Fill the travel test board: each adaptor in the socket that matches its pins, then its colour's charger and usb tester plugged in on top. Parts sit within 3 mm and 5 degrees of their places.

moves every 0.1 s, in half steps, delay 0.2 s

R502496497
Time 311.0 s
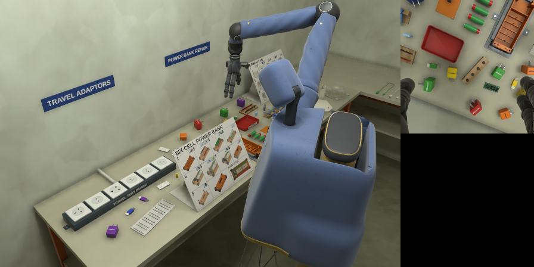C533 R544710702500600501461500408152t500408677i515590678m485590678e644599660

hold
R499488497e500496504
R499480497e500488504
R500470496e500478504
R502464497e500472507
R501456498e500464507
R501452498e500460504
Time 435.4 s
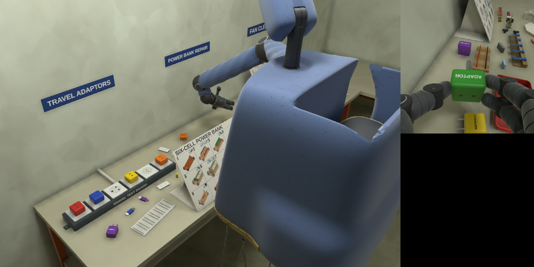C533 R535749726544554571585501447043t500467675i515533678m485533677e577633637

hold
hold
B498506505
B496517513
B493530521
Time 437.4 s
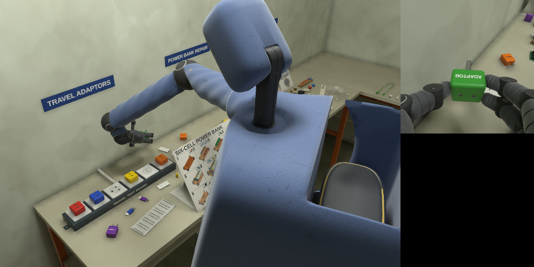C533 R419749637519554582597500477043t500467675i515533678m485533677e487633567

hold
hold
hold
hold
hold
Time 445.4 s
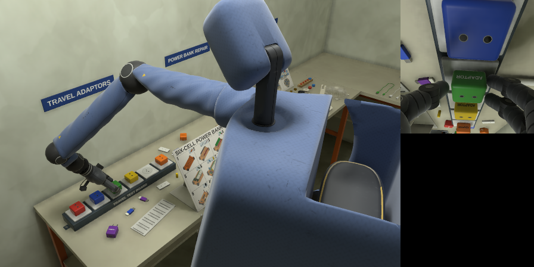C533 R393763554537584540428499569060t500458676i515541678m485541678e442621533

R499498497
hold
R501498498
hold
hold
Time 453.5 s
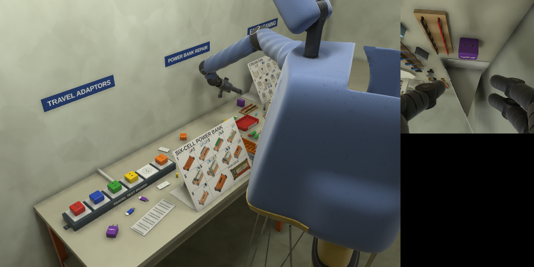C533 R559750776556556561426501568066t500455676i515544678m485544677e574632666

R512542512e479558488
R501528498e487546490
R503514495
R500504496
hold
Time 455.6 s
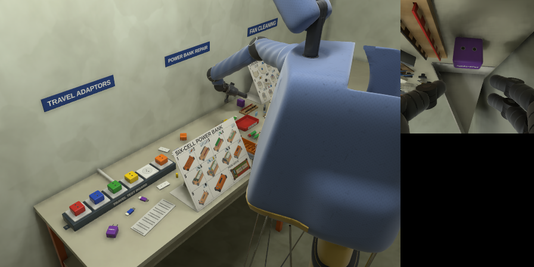C533 R564760782556555563425500567060t500459676i515541678m485541678e572641665

R500508496
R501508494t500497501
R501506494
R500506496
R500506496500502500500
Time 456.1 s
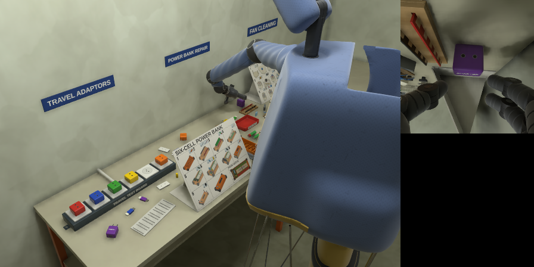C533 R564763781556555562426500567059t500459676i515540678m485540678e570644664

R503506495
R501508494
R501508494
R500506496501502498500
R500506496
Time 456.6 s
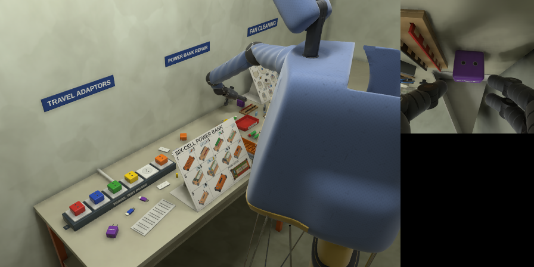C533 R564767781557555561427500568059t500458677i515540678m485540678e568647663

R500506493
R503506495
R500506496
R500506496
R500506496
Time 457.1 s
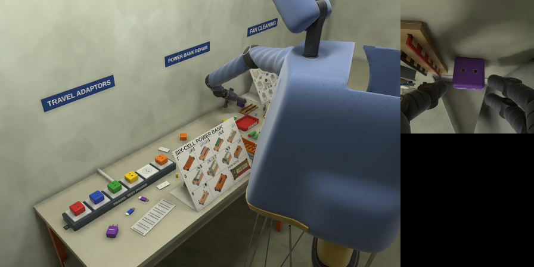C533 R564770781558554561427501569059t500458677i515540678m485540678e565651661

R503506495
R503508495
R503506495
R502506497
R502504497
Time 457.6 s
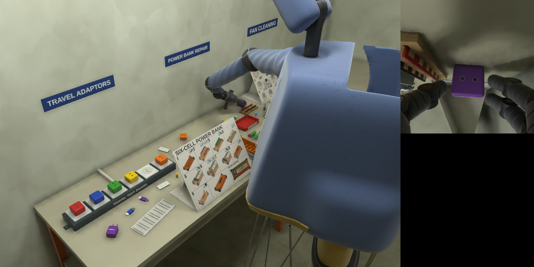C533 R563773781558554561427501569059t500458677i515540678m485540678e563654660

R500504496
R501502494
hold
hold
hold
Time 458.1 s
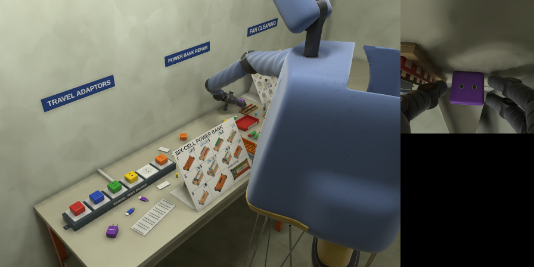C533 R563775781558554561427501569059t500458677i515540678m485540678e562656659

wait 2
Rt500505500i500495500m500496500
hold
Rt500505500
Rt500505500i500495500m500496500
Rt500505500i500495500m500496500
Rt500502500m500496500
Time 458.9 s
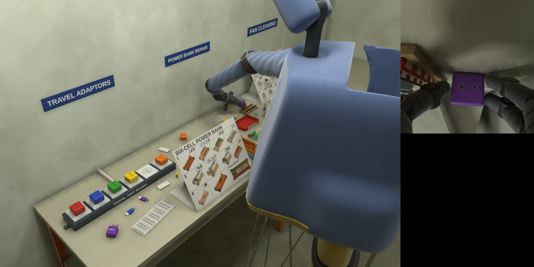C533 R563775781558554561427500569048t500464677i515535678m485535678e562656659

Ri500499500m500500501
Rt500515496i500490498m500491498
Rt500530489i500479493m500480494
Rt500541481i500468488m500469489
Rt500539482
Ri500467489m500468489
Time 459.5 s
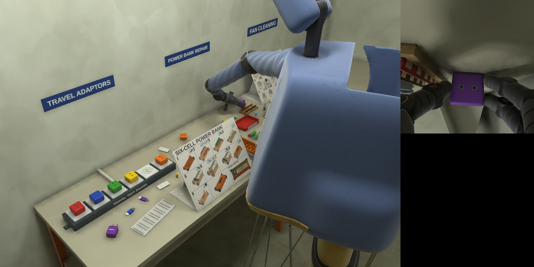C533 R563775781558554561427500569044t500467676i515534678m485534678e562656659

Rt500538483i500467488
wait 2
R502474497
R502450497
R502424497e514454515
R502406497
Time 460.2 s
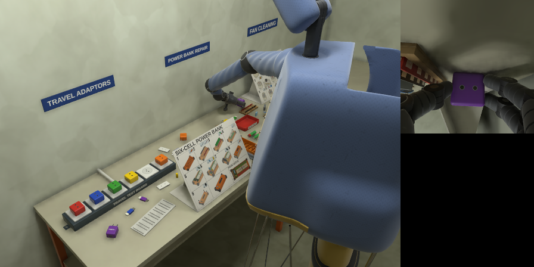C533 R563771781558554561427500569043t500468676i515534678m485534678e565652661

R501384498
R502370497500502500500
R502364497e539430513
R503366499e532434509
R501364498
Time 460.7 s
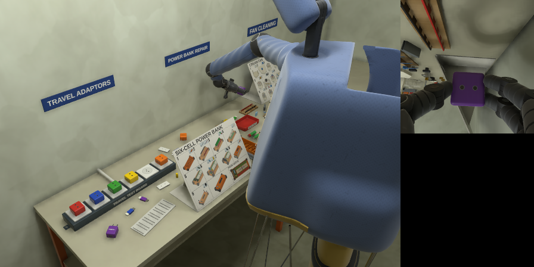C533 R563742780557555561427500568043t500468676i515534678m485534678e580630667

R501364498
R501378498
R501392498
R502412497
R502434497e496482500
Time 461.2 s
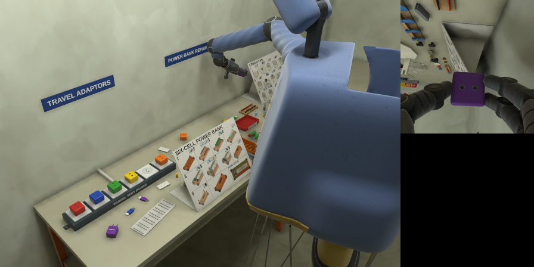C533 R563711781557555561427500568043t500468676i515534678m485534678e592615668

R499462497e485490498
R499482497
hold
hold
hold
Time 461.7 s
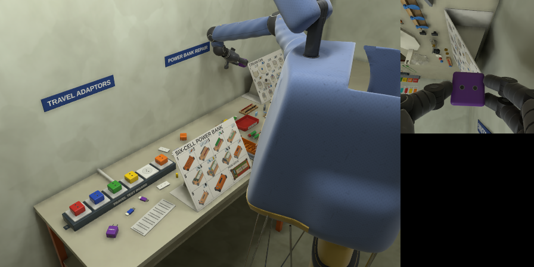C533 R563702781558555561427500569043t500468676i515534678m485534678e594612668

B500503499
B500510497
B500517494
Rt500537484 B500524492
B500531490
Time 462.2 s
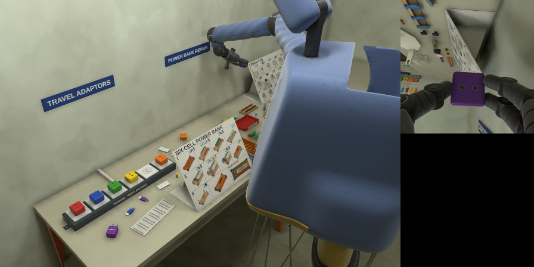C533 R565703779558554560428501569043t500468676i515534678m485534678e594612665

B500539488
B501545486
B501550484
B501555482
B501561481
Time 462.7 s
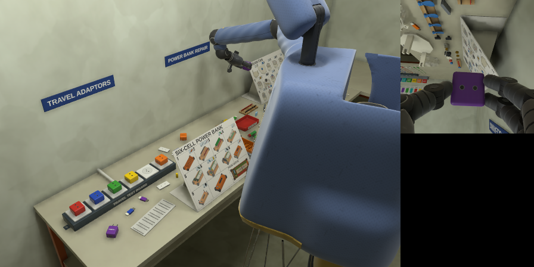C533 R570702759561554557431500573043t500468676i515533678m485534678e594612645

B501565480
B501567478
B501570477
B501573477
B501574477
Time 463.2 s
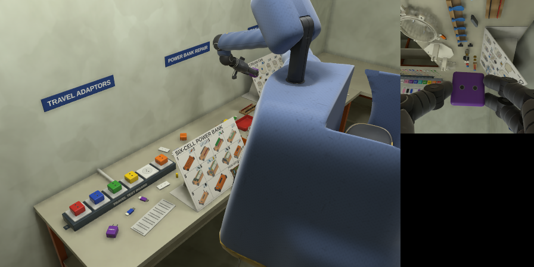C533 R577702732565554553437500577043t500468676i515533678m485534678e593612613

B502575476
B502575476
B501574476
B501572477
B501570478
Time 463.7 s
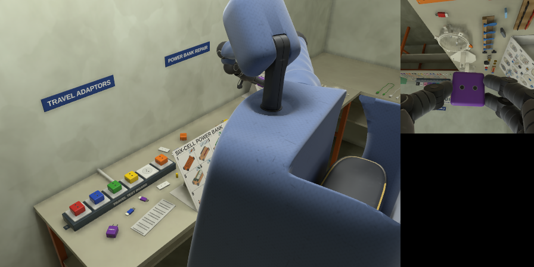C533 R583702693570554547444500583043t500468676i515533678m485534678e588612577

B501567478
B501564479
B501560481
B501555483
B501549484
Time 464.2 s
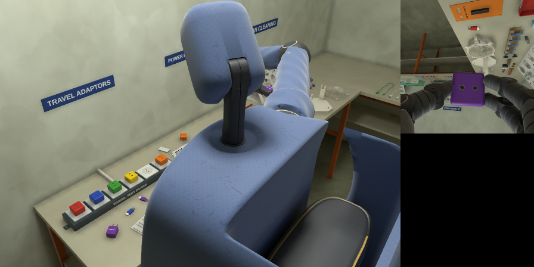C533 R586702661573554541451500587043t500468676i515533678m485534678e582612545

B501544486
B500538488
B500532490
B500524492
Rt500537485m500467488 B500516495
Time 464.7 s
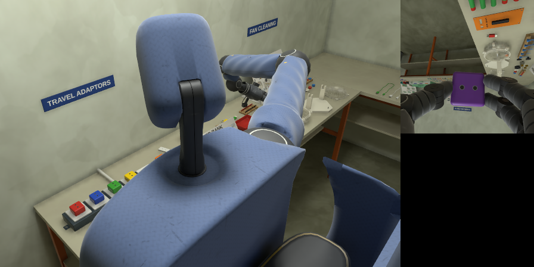C533 R586702642575554538455500589043t500468676i515533678m485534678e576612525

B500509497
hold
hold
hold
hold
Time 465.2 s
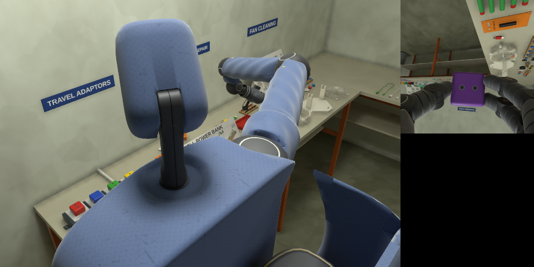C533 R586703637576554537456500590043t500468676i515533678m485534678e575612521

hold
R479486500
R458480508498500499500
R431472520492494498500e425488525
R412468523484488495500e406476530
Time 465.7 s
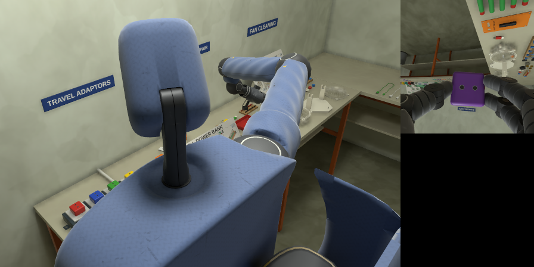C533 R582701638576554537456501590043t500468676i515533678m485534678e571611522

R394462526475480492500e393472528
R385466523468476491500e383476526
R378470519465472489500e379486524
R377478516460468488500e383494517
R378488510459466487500e386500512
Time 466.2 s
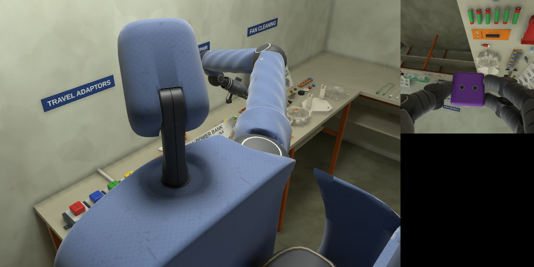C533 R555694644573557537441525577043t500468676i515533678m485534678e547603528

R377490504459464487500e387504510
R375492499457460486500e395504506
R377494493455458485500e400506501
R377494484454456484500e402504498
R379496478453454486500e407502497
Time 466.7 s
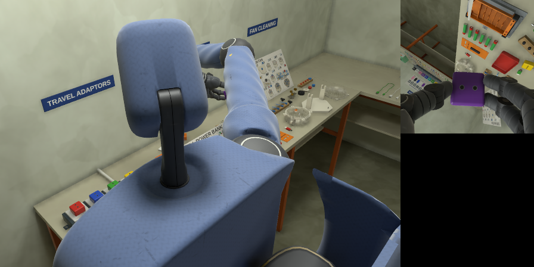C533 R522692646568563538426557537043t500468676i515533678m485534678e522600529

R380494471454452484500e413498493
R385494467454450484500e416496493
R386494461454448484500e422492491
R389494456455448483500e428492488
R391496448455448483500e435496488
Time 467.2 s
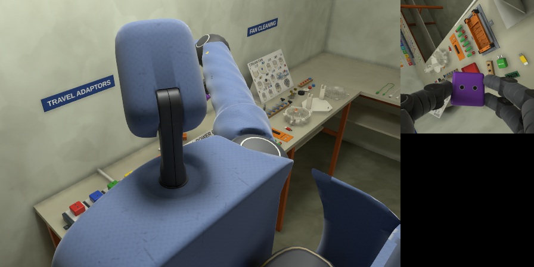C533 R490692639561569539434571476043t500468676i515533678m485534678e503594527

R393498442456446484500e442492489
R396500437456446484500e445490487
R399504431459446483500e447494488
R404514427461446484500e450498490
R407528425461444484500e452504491
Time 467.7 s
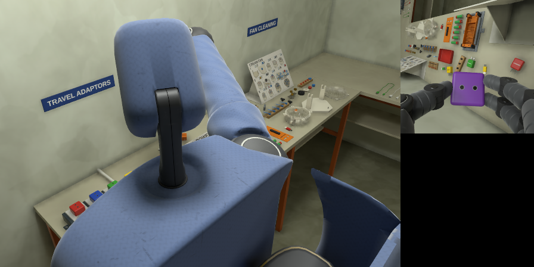C533 R464693626554574539466562429043t500468676i515533678m485534678e491588523

R418546426463446483500e457514491
R428566430465446484500e457524494
R440584437467448485500
R448594442469450486500
R457602447470452487500
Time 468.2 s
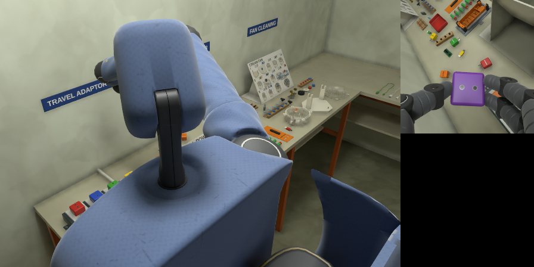C533 R441708606546579539522533408043t500468676i515533678m485534678e482589521

R459604451474454489500
R461606452477458489500
R464606451480462491500e484592504
R468598456483466493500e494596506
R480584467489474496500
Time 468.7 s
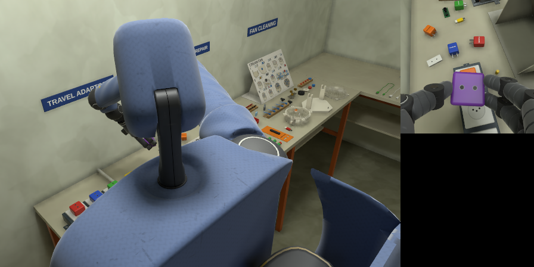C533 R430734594542583538557509419043t500468676i515533678m485534678e475604520

R486562480492484498500
R495542488
R497524494500498500500
R500510496500498500500e508542502
R500500496e516538505
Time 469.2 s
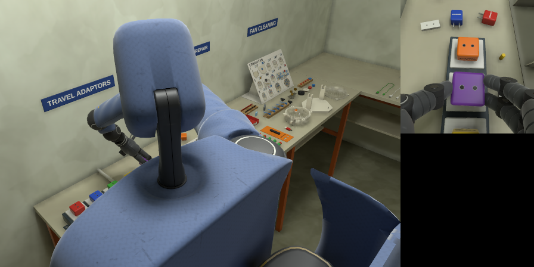C533 R426753589539584538570500429043t500468676i515533678m485534678e472616520

R504498498e506526501
Re493510496
hold
Rt500536485i500466487m500467487
hold
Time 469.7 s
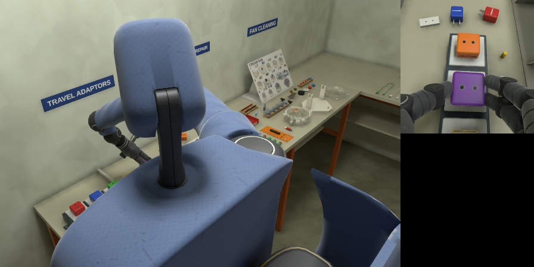C533 R426754589538584538571500429043t500468676i515533678m485534678e475619521

hold
hold
hold
hold
R499498497
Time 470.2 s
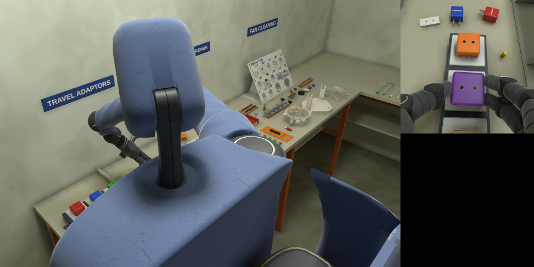C533 R426754589538584538571500429043t500468676i515533678m485533677e475619521

hold
hold
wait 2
R503498499
R504502500500498500500
R506504501
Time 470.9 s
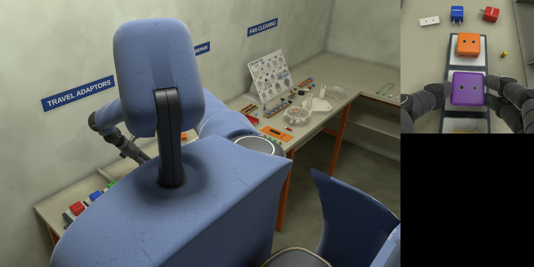C533 R426755589538584538571500429043t500468676i515533678m485533677e475620521

R504504500
R503506499
R499506497
R499506497
R500504496
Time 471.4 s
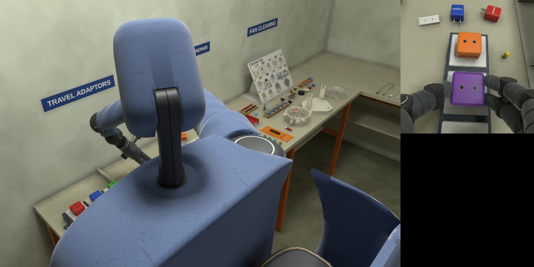C533 R427757590538584538571500430043t500468676i515533678m485533677e475621521

R502502497
hold
hold
hold
R500502496502500501500
R500508496
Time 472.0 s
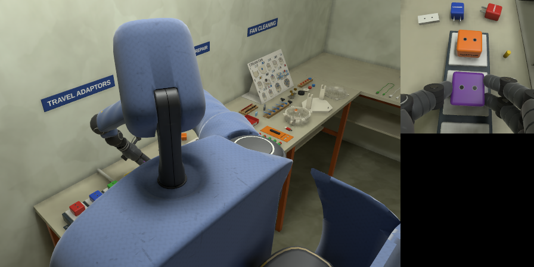C533 R427758590538584538571500430043t500468676i515533678m485533677e474622521

R500512496
R499512497
R499516497
R499516497
R500516496
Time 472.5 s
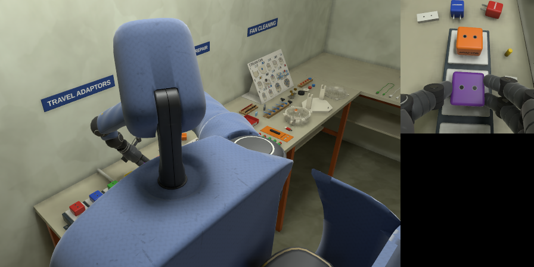C533 R427761590538584539571500430043t500468676i515533678m485533677e474625520

R500520496e498532496
R500522496t500539482i500468489m500470490e504538498
R500524496e504540498
hold
hold
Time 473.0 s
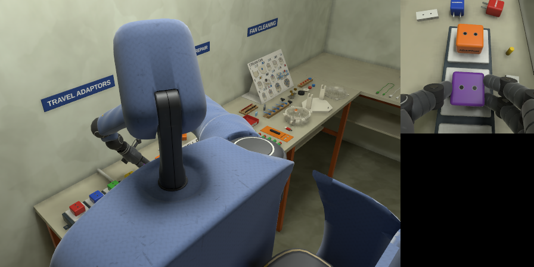C533 R427763590538584539571500430043t500468676i515533677m485533677e474628520

hold
R501508494t500520493i500483496m500484496
R501500494t500500501i500499500m500499500
R501498494t500499500i500501500m500501500
Rt500498500i500503500m500503500
Rt500498499i500503500m500503500
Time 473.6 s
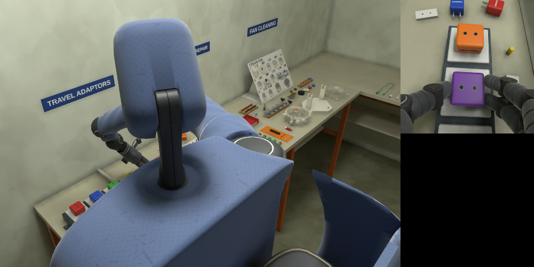C533 R427763590538584539571500430047t500466676i515534678m485535677e475628521

Rt500493500i500507500m500507500
Rt500492500i500505500m500505500
Rt500493501
R499492497t500497501m500501501
R496482495m500501501
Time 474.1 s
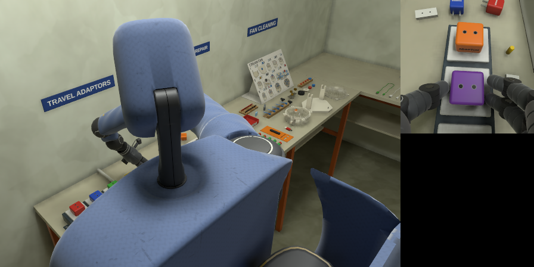C533 R427763589538584539571500430060t500458676i515540678m485540677e476628521

R493470491
R493456489
R493448489
R493448489
R493456489
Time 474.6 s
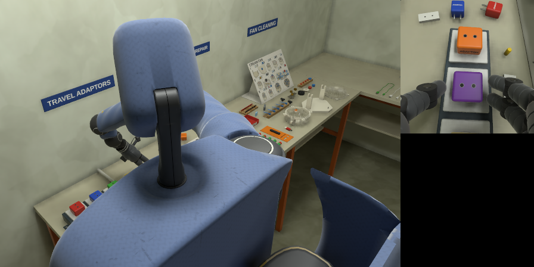C533 R426755588538584539571501430062t500457677i515541678m485542678e477623522

R496474491
hold
hold
R501496498
Ri500501501
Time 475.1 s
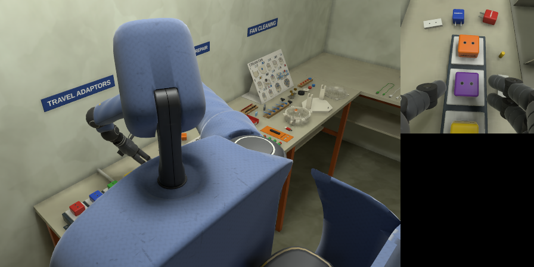C533 R424750587538584539571500430062t500457677i515541678m485542678e478619522

Rt500493502i500508502m500507501
Rt500477504i500523504m500523503
Rt500465503i500536502m500533502
Rt500462499i500537500m500541499
Rt500474497i500527497m500529497
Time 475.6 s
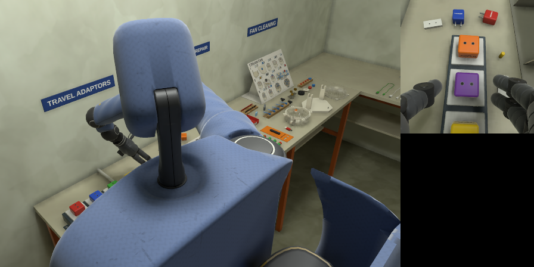C533 R425749587538584539571500430101t500437681i515561682m485561681e478619522

Rt500483496i500517497m500517497
Rt500491497m500506498
Rt500495498
Rt500503499i500496499m500497499
Rt500512500i500488500m500488500
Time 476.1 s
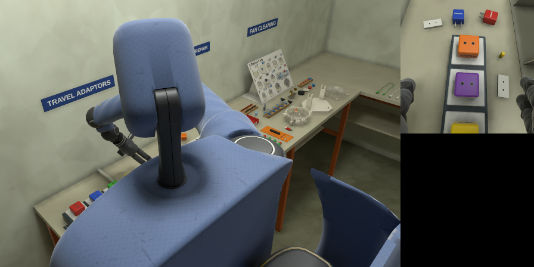C533 R425749587538584539571500430152t500408677i515591678m485590678e478619522

Rt500512500m500488500
Rt500511500i500490500m500489500
Rt500508500i500490500m500489500
Rt500507500i500490500m500489500
Rt500506500i500490500m500489500
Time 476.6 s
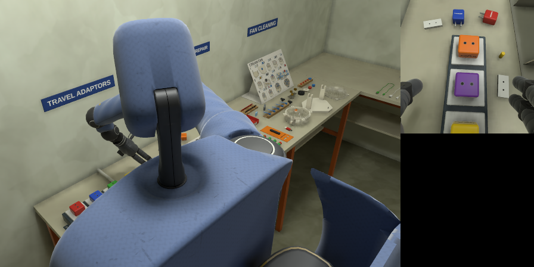C533 R425749587538584539571500430127t500424677i515574679m485572678e478619522

Rt500506500i500490500m500489500
Rt500507500i500490500m500489500
Rt500507500i500490500m500489500
Rt500508500i500490500m500489500
Rt500508499i500489499m500488499
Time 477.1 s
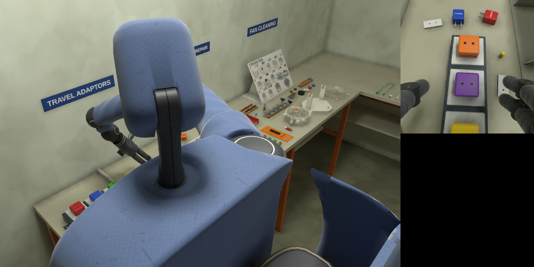C533 R425749587538584539571500430101t500434677i515559679m485556678e478619522

Rt500509500i500489500m500488495
Rt500509500i500489494m500488489
Rt500509500i500488489m500494493
Rt500509499i500493491m500496492
Rt500511493i500496492m500497494
